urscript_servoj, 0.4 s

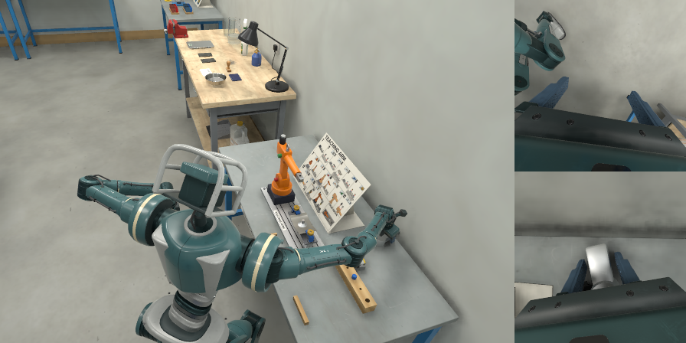R joints 77 51 -81 40 75 -59 -154, 616 -593 783, 36 -25 -90, -57 -82 0, 52. L joints 71 85 -96 129 72 -71 1, 300 344 723, 0 0 -100, 71 70 0, 110. Torso joints 275. Base. Camera -602 -427 1956, 73 29 -62, 40 -92 5
servoj([1.3488, 0.8970, -1.4186, 0.6908, 1.3027, -1.0362, -2.6869]) # right
rq_move(136) # right
servoj([1.2338, 1.4902, -1.6835, 2.2511, 1.2540, -1.2394, 0.0261]) # left
rq_move(0) # left
set_torso([0.275])
set_base([0.000, 0.000, 0.0000])

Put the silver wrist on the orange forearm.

servoj([1.3287, 0.8765, -1.4128, 0.6531, 1.3090, -1.0141, -2.7030]) # right
servoj([1.2340, 1.4877, -1.6834, 2.2499, 1.2542, -1.2410, 0.0274]) # left
set_base([0.000, 0.000, -0.0001])
